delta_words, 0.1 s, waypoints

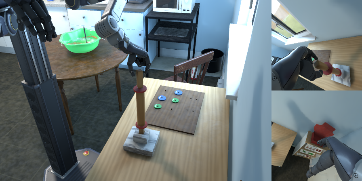R -264 215 606, 0 100 0, 84 0 -54, 96, tips 15 -12 123, 21 106 124, 4 106 125, -13 107 122, -28 104 102. L -4 514 896, 1 100 -1, -95 1 -32, 24, tips 15 -19 124, 15 -74 125, 6 -43 74, -10 -40 66, -21 -39 59. Base. Camera 933, -2 56 83, 100 4 0

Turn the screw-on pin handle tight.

R down 1 near 2 L near 1 cw 1 close 7t500495500i500505500m500500500r500500500l500500500 B500500500
